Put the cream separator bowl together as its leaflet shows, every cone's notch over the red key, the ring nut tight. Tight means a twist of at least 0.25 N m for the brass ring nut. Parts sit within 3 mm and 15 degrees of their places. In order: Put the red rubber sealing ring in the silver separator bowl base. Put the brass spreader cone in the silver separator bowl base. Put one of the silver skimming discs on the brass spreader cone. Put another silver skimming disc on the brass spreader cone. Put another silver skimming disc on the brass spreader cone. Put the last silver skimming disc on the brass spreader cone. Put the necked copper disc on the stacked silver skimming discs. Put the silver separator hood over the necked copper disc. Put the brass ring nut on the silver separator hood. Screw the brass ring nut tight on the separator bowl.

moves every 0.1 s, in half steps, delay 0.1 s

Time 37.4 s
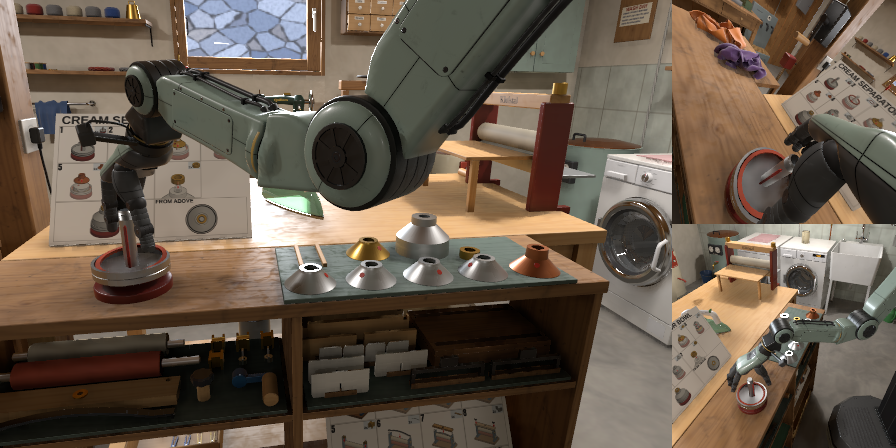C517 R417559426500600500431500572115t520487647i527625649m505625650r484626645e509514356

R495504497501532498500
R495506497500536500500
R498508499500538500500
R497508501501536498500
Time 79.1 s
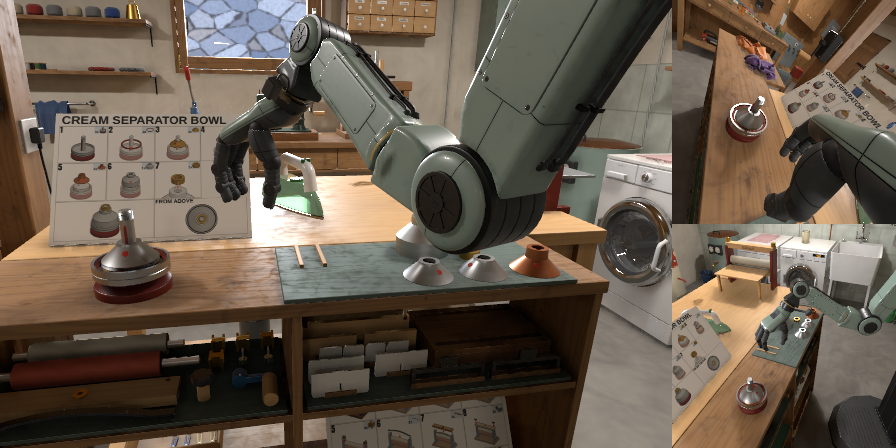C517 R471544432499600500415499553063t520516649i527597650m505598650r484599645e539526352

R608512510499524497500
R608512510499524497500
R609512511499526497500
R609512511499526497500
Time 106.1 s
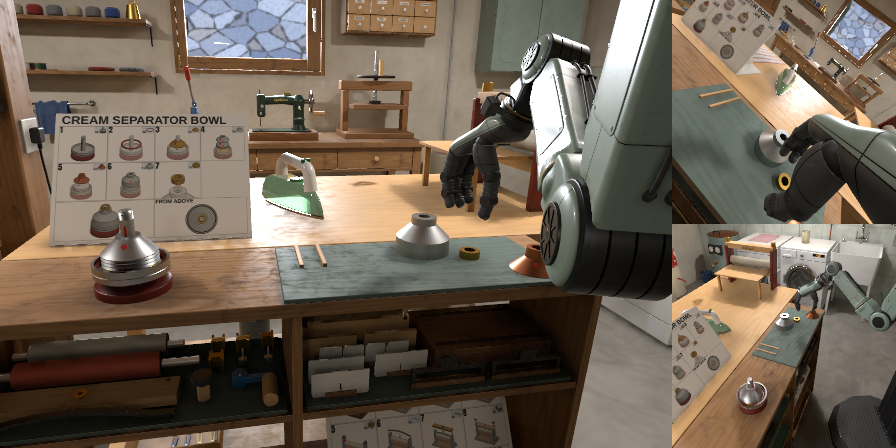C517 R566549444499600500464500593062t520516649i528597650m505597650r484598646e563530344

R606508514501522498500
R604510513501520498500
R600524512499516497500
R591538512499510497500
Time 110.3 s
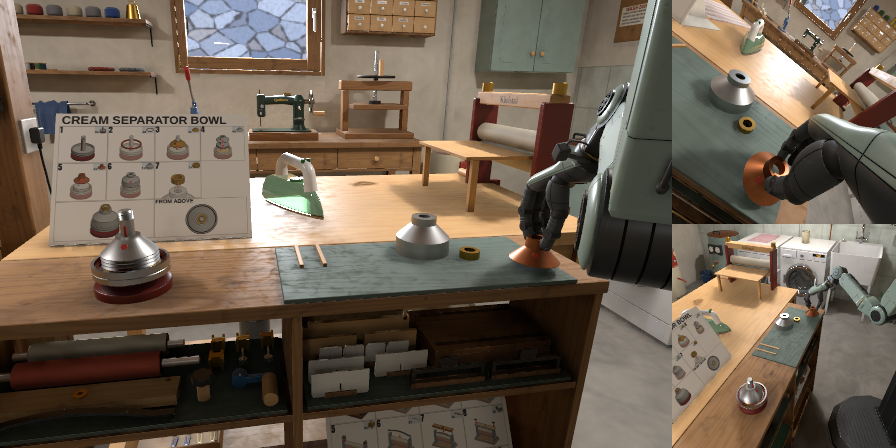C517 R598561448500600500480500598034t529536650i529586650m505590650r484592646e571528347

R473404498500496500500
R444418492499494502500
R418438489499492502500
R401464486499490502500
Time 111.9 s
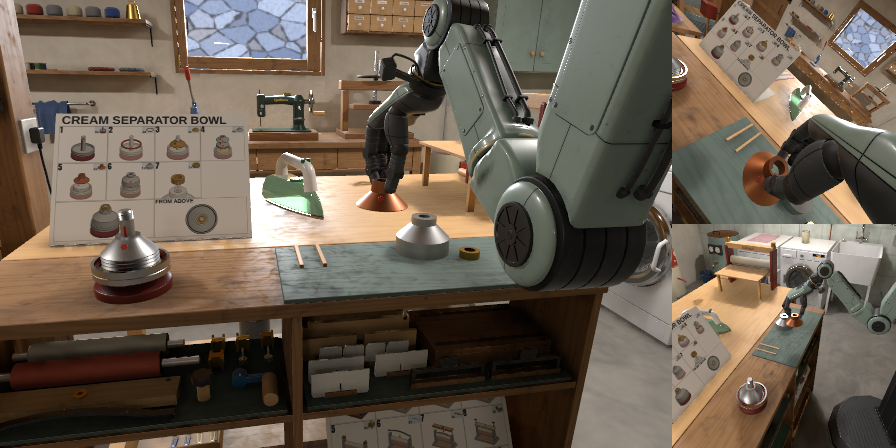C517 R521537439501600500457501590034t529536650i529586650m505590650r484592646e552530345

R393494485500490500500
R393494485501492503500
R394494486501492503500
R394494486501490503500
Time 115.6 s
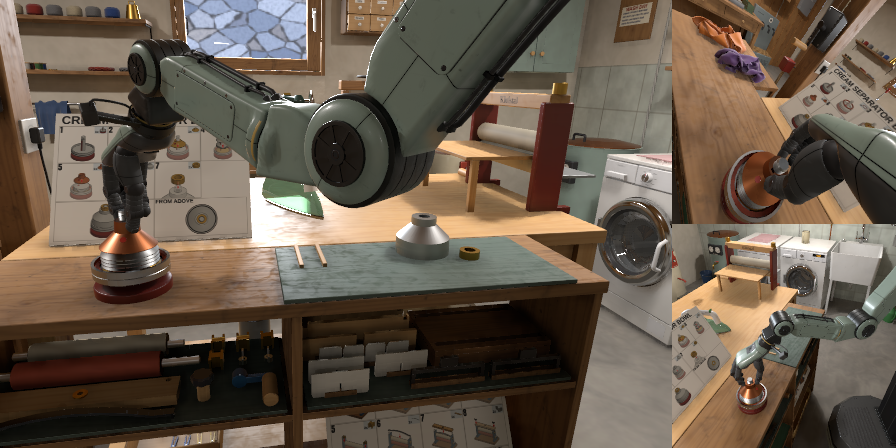C517 R418553426500600500430500571034t529536650i529586650m505590650r484592646e509514357

hold
hold
Rt501510498i499492499
Rt500503499i500497499
R500498500t500499500i500501500
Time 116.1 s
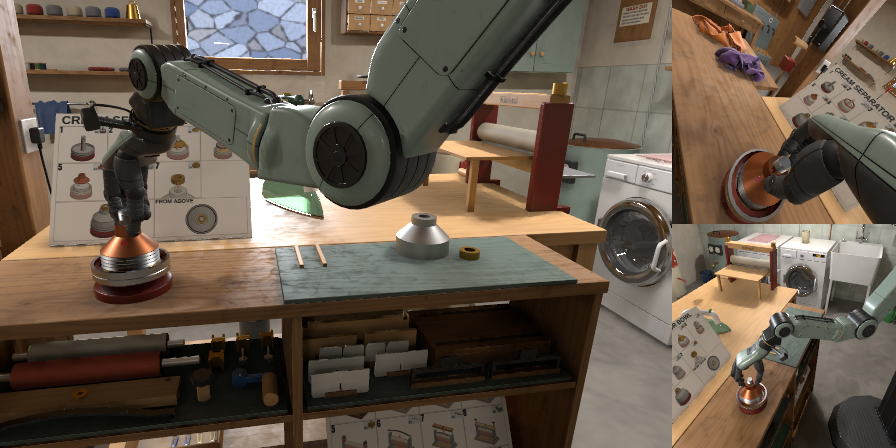C517 R418554426500600500430500571034t530536650i529587650m505590650r484592646e510514357

Rm500501500r500501500
Rt500499500m500502500r500502500
R500496500i500501500
R500482500t500497500i500503500m500504500r500504500
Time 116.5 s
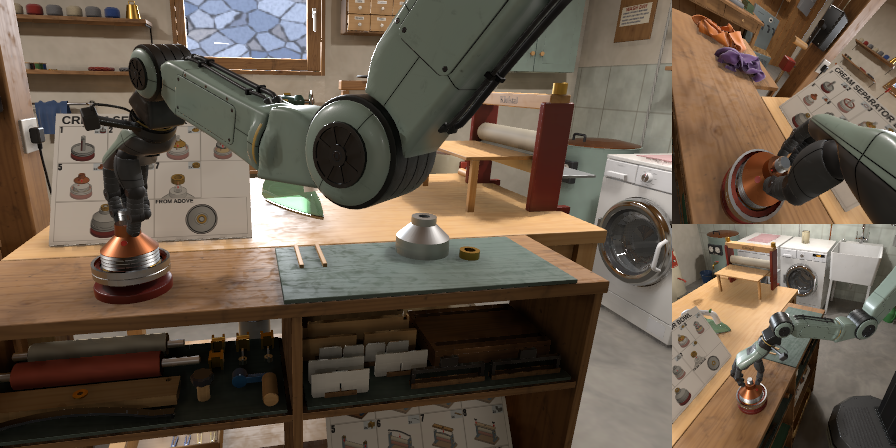C517 R418554426500600500430500571037t530534650i529588650m505591650r484593646e510514357

R503464502t497493499i500507500m500506500r500506500
R518444506t493487499i499509500m500509500r500509500
R537434512t492485499i499510500m500510500r500510500
R566454523498502499500t494486499i499510500m500511500r500510500
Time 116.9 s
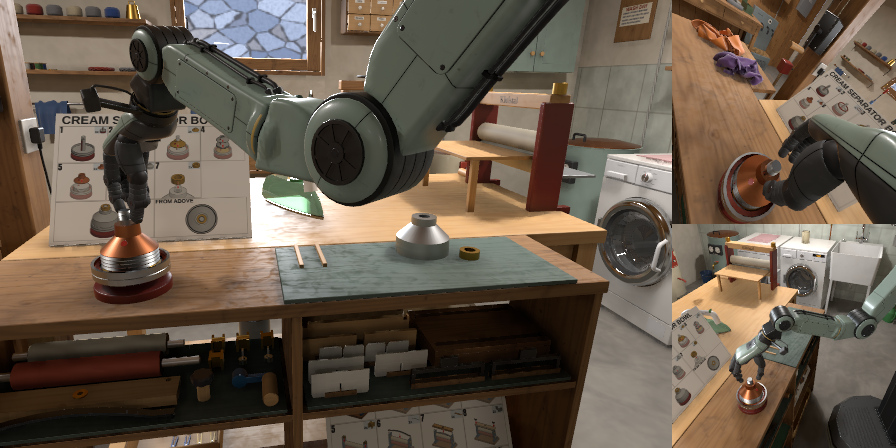C517 R421544427500600500430499571055t525524650i528597650m505600650r484601646e510514358

R588484531498506499500t496488500i499510500m500511500r500510500
R598500535498506499500t498492500m500507500
R600506536498506499500i500502500m500502500
R600508536498506499500m500499500r500500499
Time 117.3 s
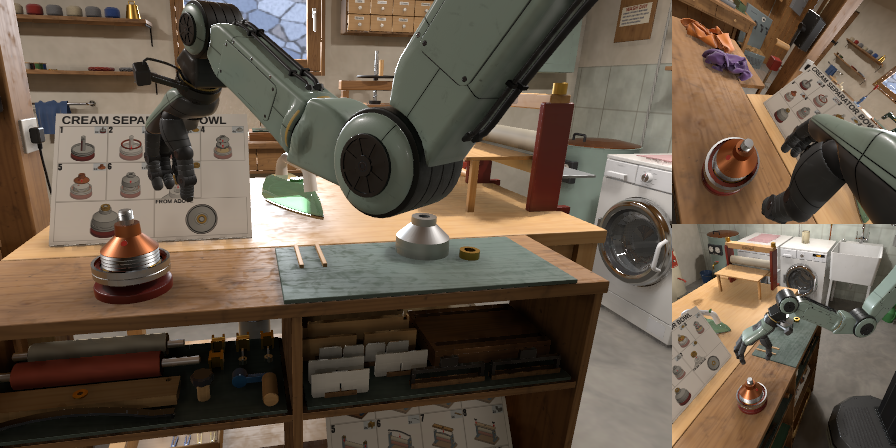C517 R440540434500600500432500574081t520510649i527608650m505612650r484613646e521518358

R598508535501506498500i500498500m500498500r500498500
R598508535501508498500i500497500m500498500r500497500
R597508536498508499500m500497500r500497500
R597508536498506499500i500498500m500497500r500497500
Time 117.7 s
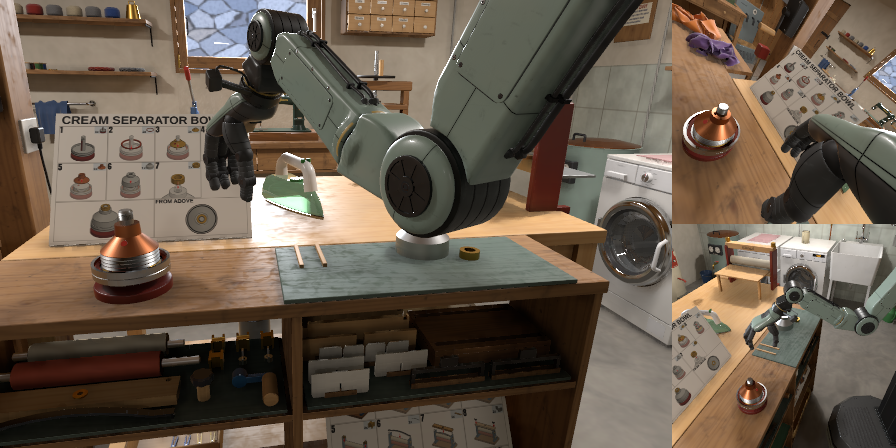C517 R462542441499600500436499577079t520509649i528605650m505610650r484610646e531522358

R598508535499506497500m500497500
R596508534501506498500m500497500r500497500
R596508534500506500500m500497500
R598508535498508499500m500497500r500497500
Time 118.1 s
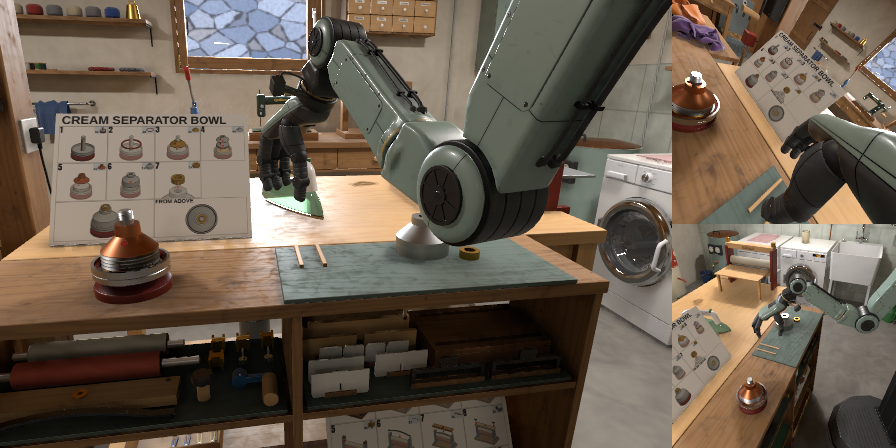C517 R484544449500600500440500580077t520509649i528604650m505606650r484607645e540524358

R597506536501508498500
R595506535501506498500
R598508535501506498500
R598508535500506500500
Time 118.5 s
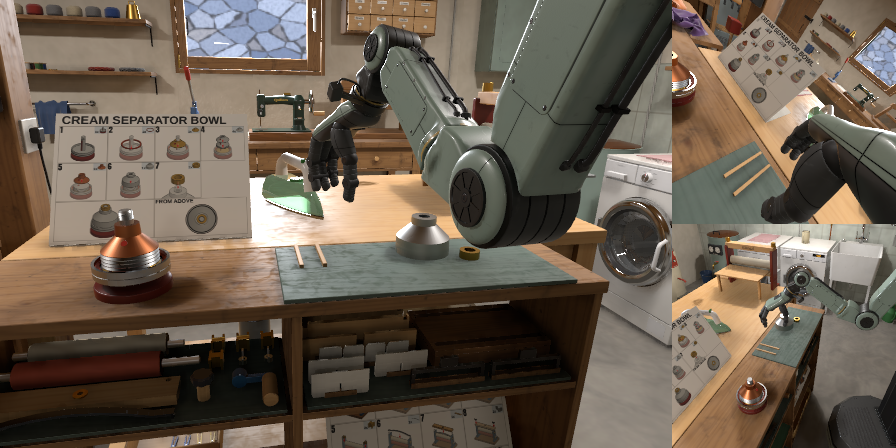C517 R506545457500600500444500583076t520509649i528604650m505604650r484605645e548525359

R596508534498508499500
R595506535499508497500
R595508535501506498500
R596512534501506498500
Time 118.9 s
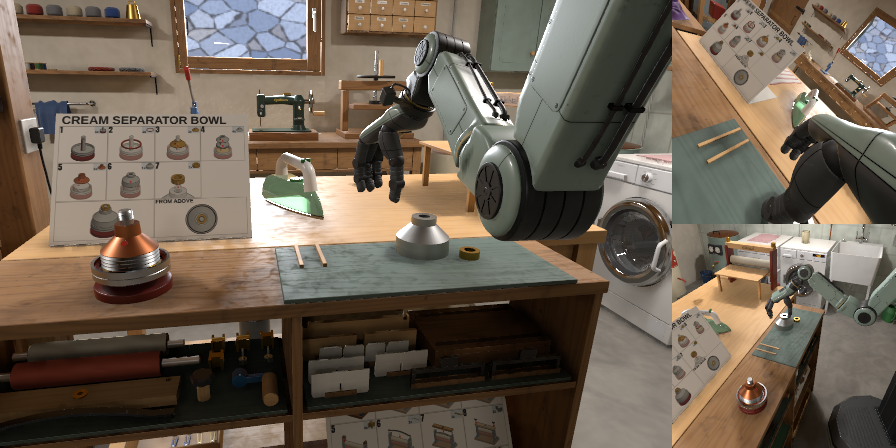C517 R528547464500600500448500586076t520509649i528604650m505604650r484605645e555524363

R588518531
R566528523500502500500
R538532514
R518524506
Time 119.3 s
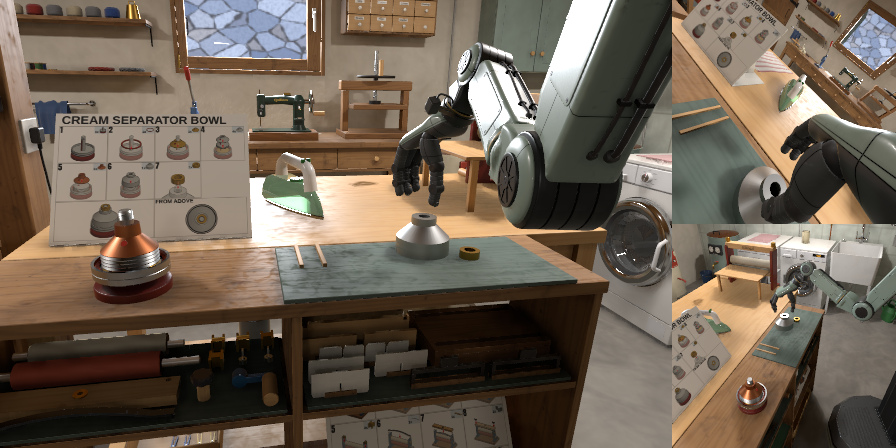C517 R544551470499600499450500587076t520509649i528604650m505604650r484605645e559522365

R503510502
R500502500
hold
hold
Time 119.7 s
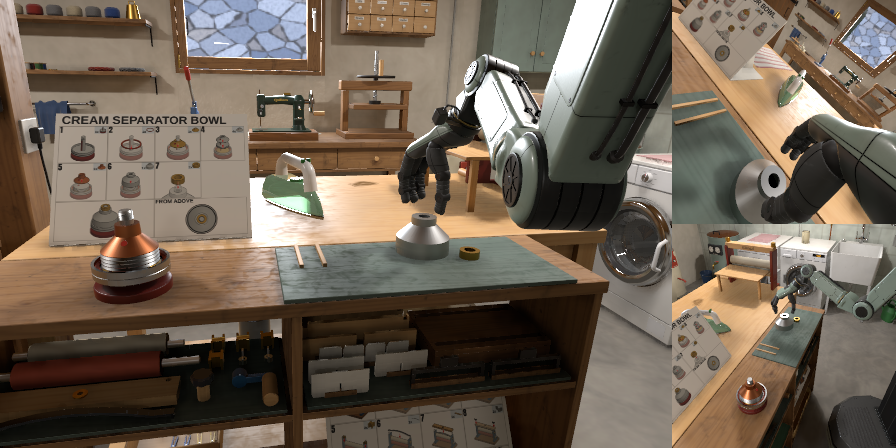C517 R546554471500600500450500587076t520509649i528604650m505604650r484605645e560523365

hold
R498502499
hold
R500500500
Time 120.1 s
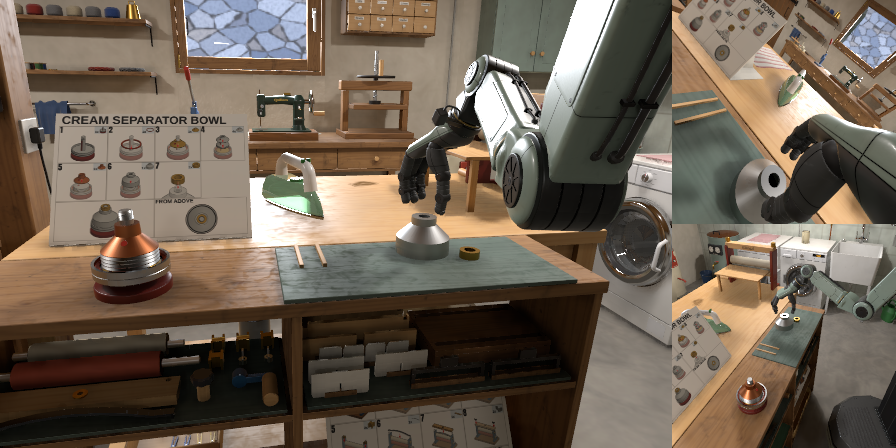C517 R546555471500600500450500587076t520509649i528604650m505604650r484605646e560523365

hold
R500500500m500498500r500498500
R498510499t500503500i500496500m500495500r500495500
R498522499m500495500
R498528499i500496500m500495500r500495500
R498528499t499503500i500496500
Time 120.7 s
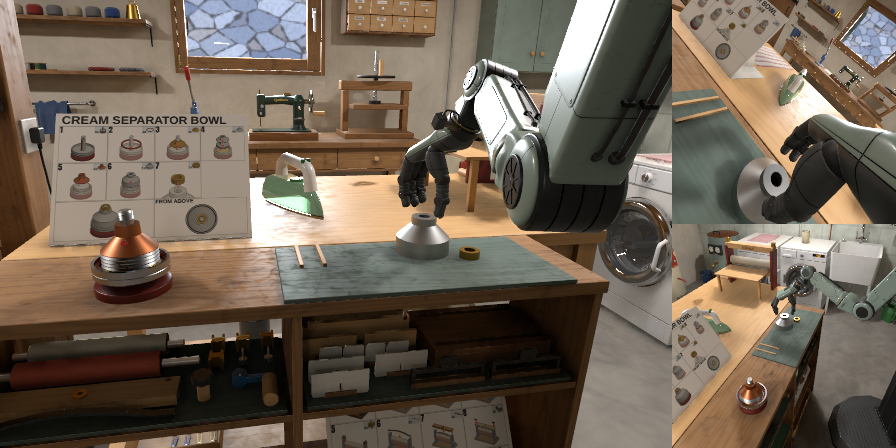C517 R546558470500600499450500587069t520511649i527600650m505599650r484600646e560523364

R498524499
R500516500t500503500
R501508498t500501500
R501502498501502498500t500506499i500496499m500498499
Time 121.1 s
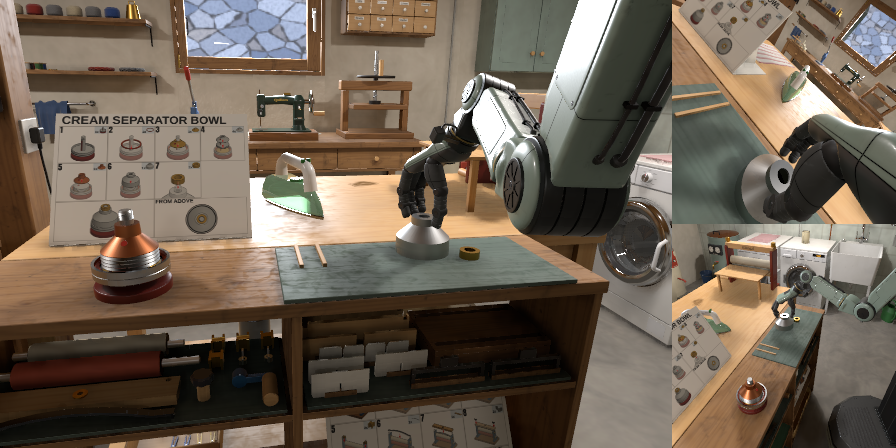C517 R545562471500600500450500587064t519514649i527597650m505597650r484598646e560524363

R500500500t500501500i500499500m500500499
Ri500501500m500501500
Rt501508500i500493500m500493501
Rt501515501i501495501m499495502
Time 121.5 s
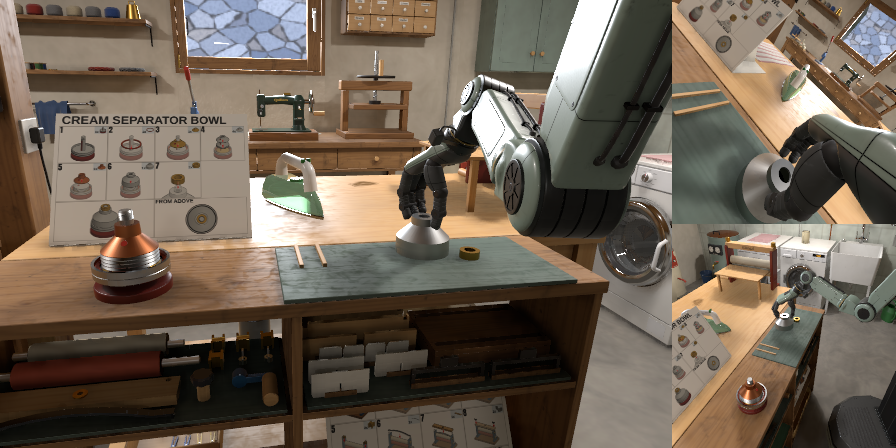C517 R546562470501600500451500587061t519516649i527596650m505596650r484598646e559524363

Rt501517500i502489499m499490498
Rt501519498i501489498m500489497
Rt501521497i501489498
Rt500521497i500489498m500490497
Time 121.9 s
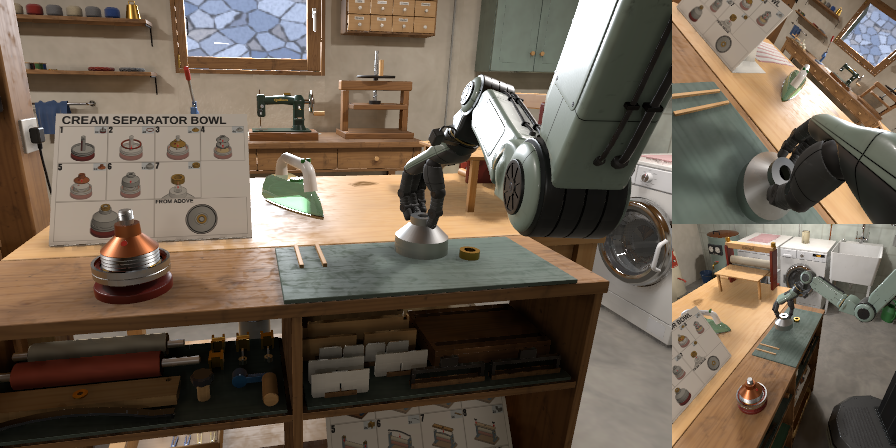C517 R546562470501600500451500587042t520527650i529588650m504589650r484598646e559524363

Rt499521496m500489497
Rt498521496
Rt497522496
Ri499491498
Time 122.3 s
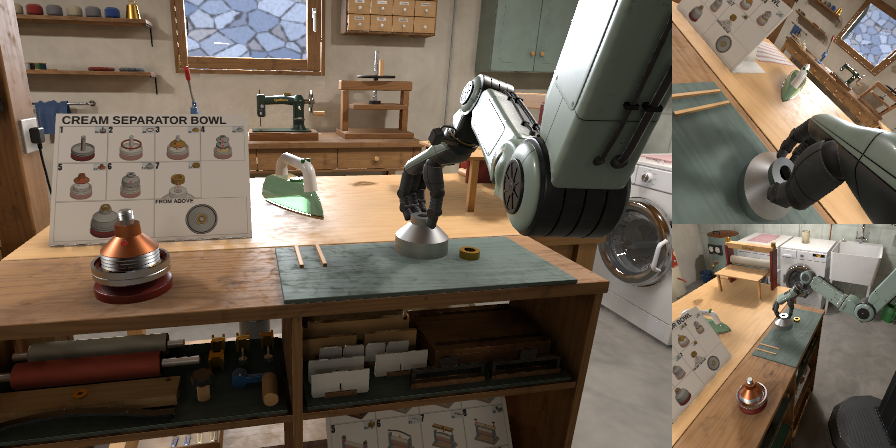C517 R546562470501600500451501587040t520529651i531587650m503589650r484598646e559524363

hold
hold
hold
R500498500
R500494500
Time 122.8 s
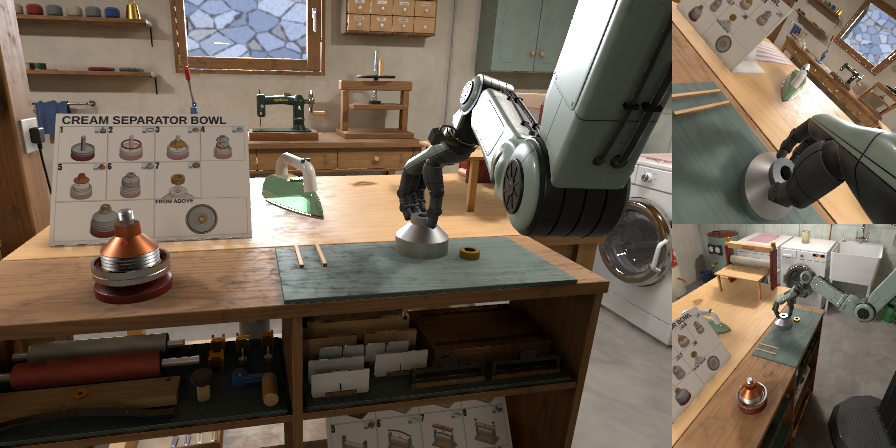C517 R546562470501600500451501587040t518529651i531586650m503590650r484598646e559524363

R500484500
R500468500
R500448500
R498428499
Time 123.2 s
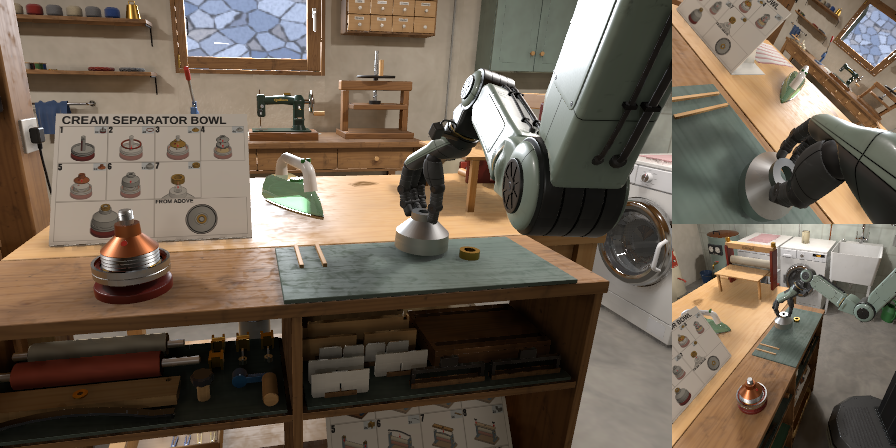C517 R546559470501600500451500587040t517529651i531586650m503590650r484598646e560523363

R490412497500498500500
R478404494500496500500
R452416483499494502500
R427434473499494502500
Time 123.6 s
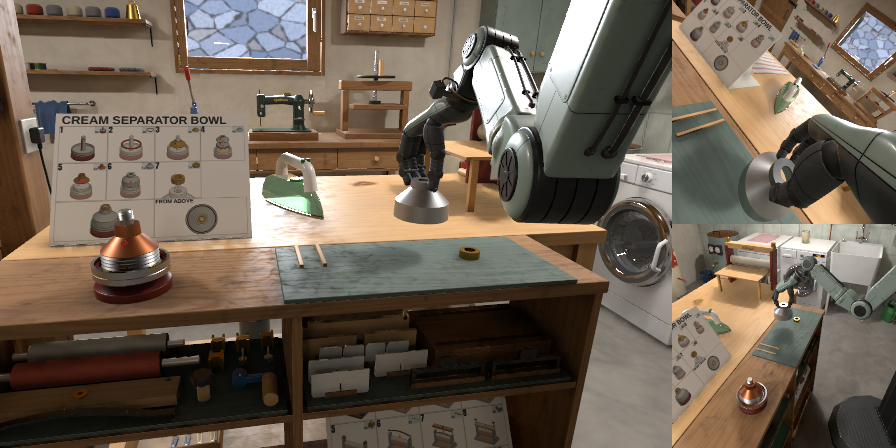C517 R542539469501600501450500586040t517529651i531586649m503590650r484598646e558521369

R410460468498494499500
R400480464
R399490463500496500500
R399492463499494502500
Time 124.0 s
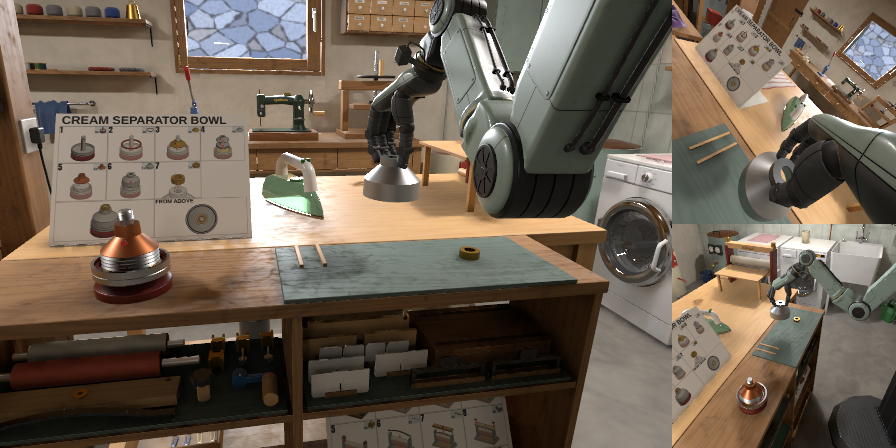C517 R522531462501600500447500585040t516529651i531586649m503590650r484598646e550521367

R400492464499494502500
R401492462500494500500
R401492462500494500500
R400492464499494502500
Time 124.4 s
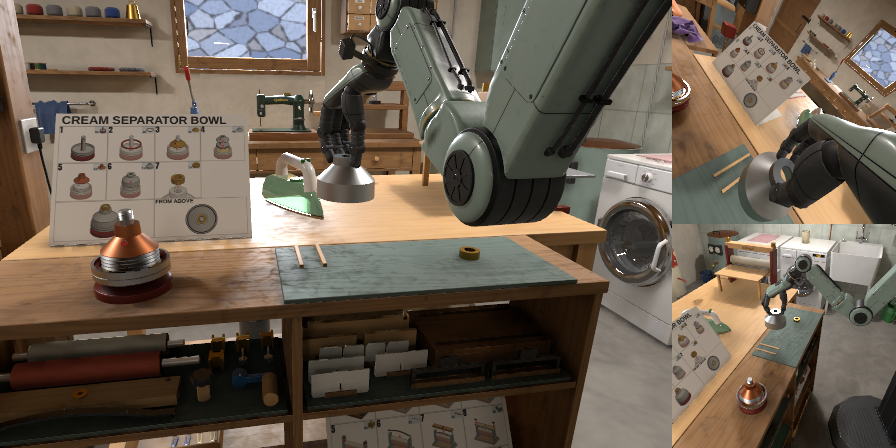C517 R502530455501600500443501582040t516529651i531586649m503590650r484598646e543521365

R400492464501494503500
R400492464502494501500
R401492462500494500500
R401492462499494502500
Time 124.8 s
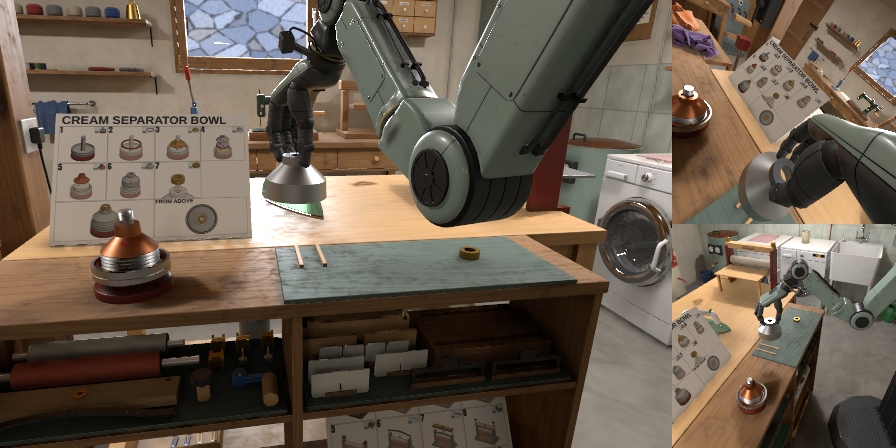C517 R477528446501600500439500580040t516529651i531586649m503590650r484598646e532520363

R401492462
R400492464502494501500
R400492464502494501500
R401492462499494502500
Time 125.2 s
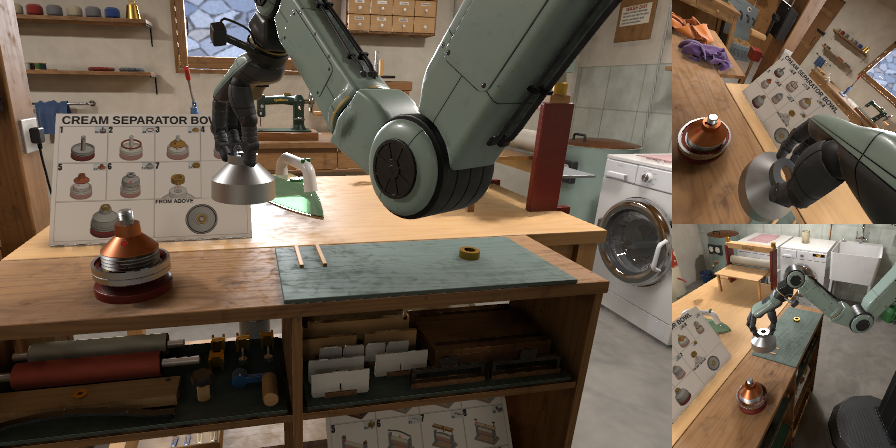C517 R458527439501600500437500577040t516529651i531586649m503590650r484598646e524518363

R401494462499494502500
R400496464502494501500
R400496464
R406500463502496501500
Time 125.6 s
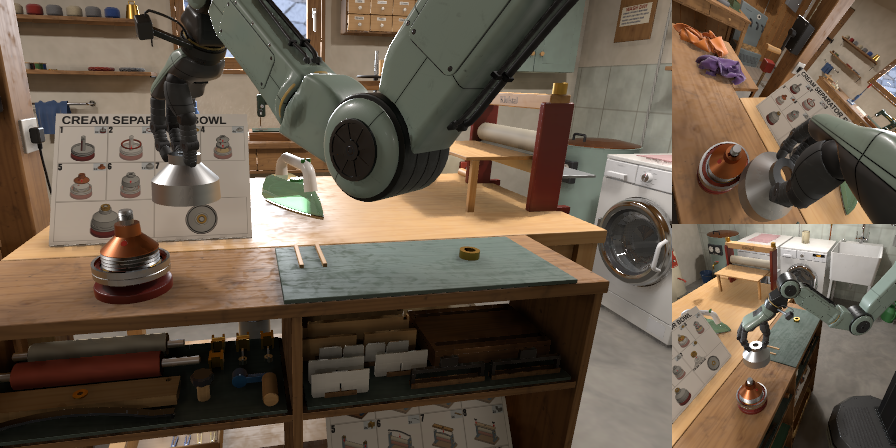C517 R432527431501600500433501574040t516529651i531586649m503590650r484598646e509511361

R417512467501496503500
R435528476
R466538487
R492538498
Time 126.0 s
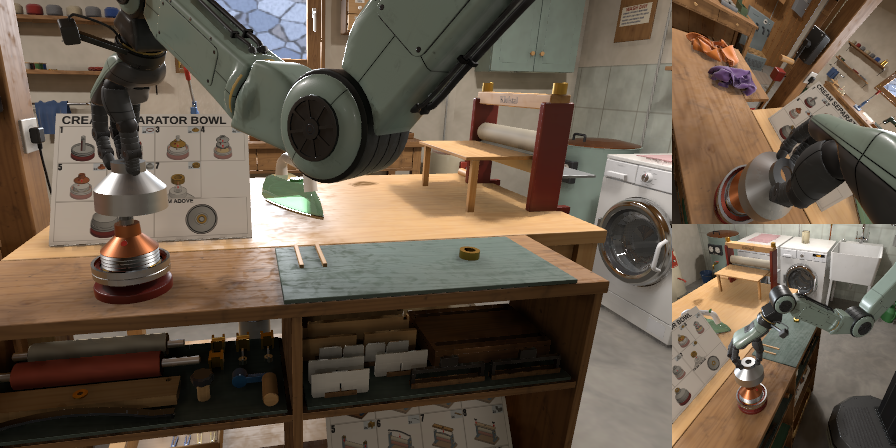C517 R416530425501600500432501573040t516529651i531585649m503590650r484598646e503508360

R503526502
R503510502
hold
hold
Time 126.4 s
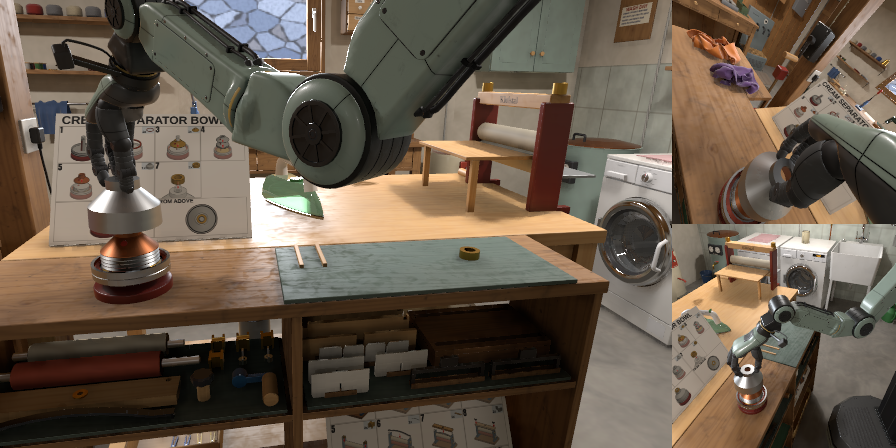C517 R415536424500600500432500573040t516529651i531585649m503590650r484598646e504510358

R500500500
hold
hold
hold
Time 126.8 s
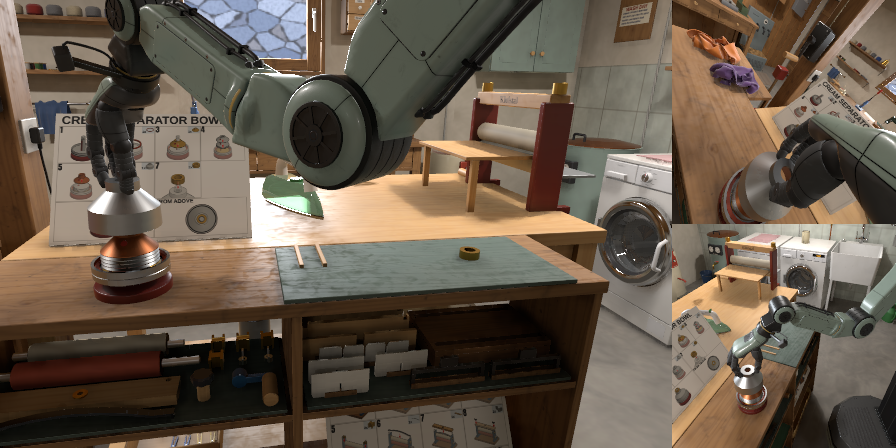C517 R415536425500600500432500573040t516529651i531585649m503590650r484598646e504510358

R500510496499500495500
R500524493498500492500
R499530495
R498530499
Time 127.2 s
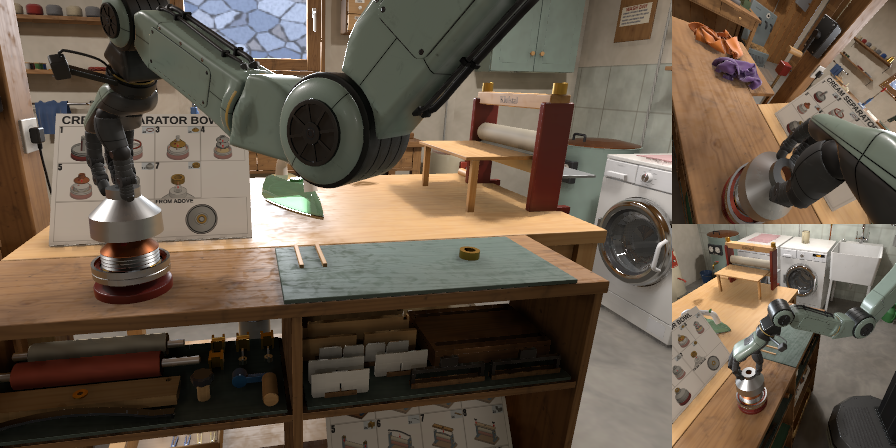C517 R415541423504600499432503573040t516529651i531585649m503590650r484598646e504510358

R502528501
R503528499
R501522498
R500518500
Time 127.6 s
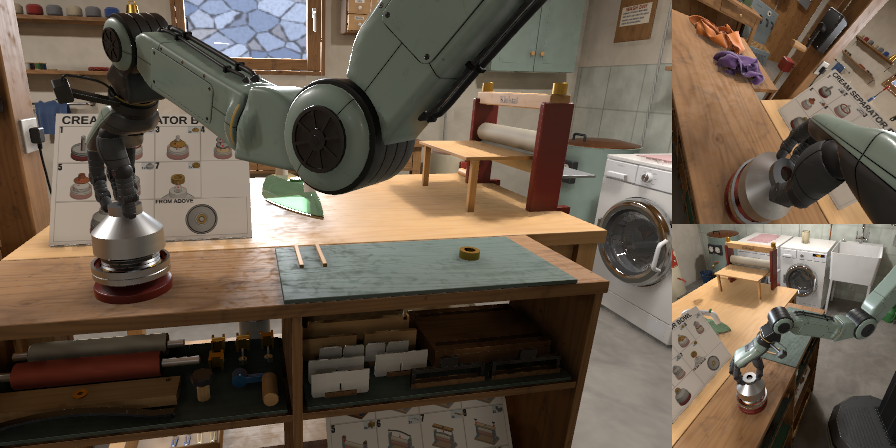C517 R415547423504600499432503573040t516529651i531585649m503590650r484598646e505511357

R500520500
R500522500
R500516500
R502510501
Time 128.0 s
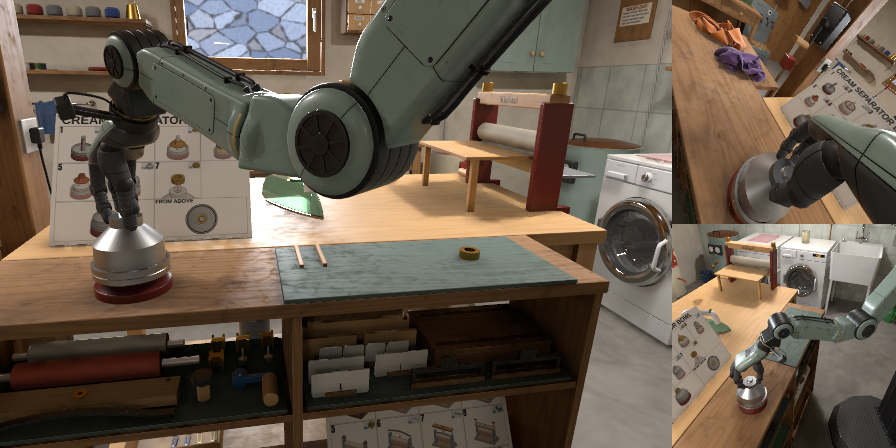C517 R415552424504600499432503573040t516529651i531585649m503590650r484598646e506511356

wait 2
R501500498t500516497i499494499m501491498
R501498498t500506499i500498499m500497499
Rt500499500i500501500m500501500
R500498500r500501500
